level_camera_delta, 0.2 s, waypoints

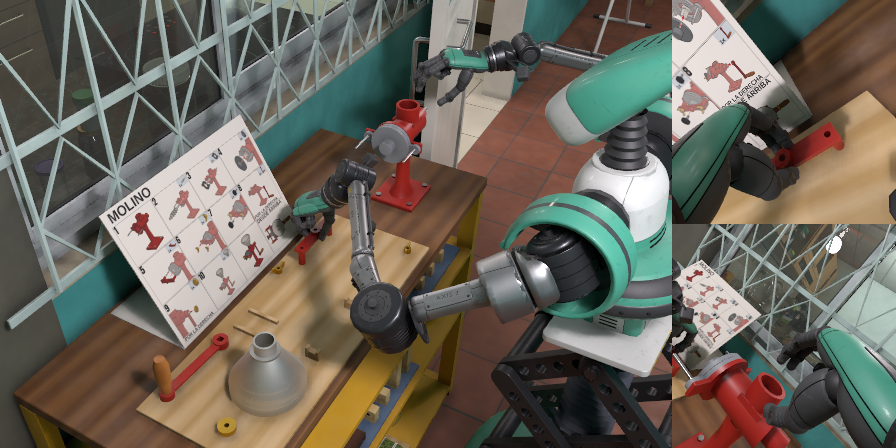R 212 741 1416, -60 80 -3, -80 -60 -5, 50, tips 15 15 124, 24 79 125, 6 80 125, -10 40 66, -21 39 59. L -45 971 1207, 0 100 0, 87 0 -49, 18, tips 15 -30 124, 22 -63 126, 6 -63 125, -10 -41 58, -21 -40 53. Base. Camera 1024, 0 62 79, 100 0 0

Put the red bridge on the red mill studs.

R500500500500500500501t500500500i500500500m500500500r500500500l500500500 L498483500501499499485t505460480i498522491m499520490r500500499l500500500 B500500500
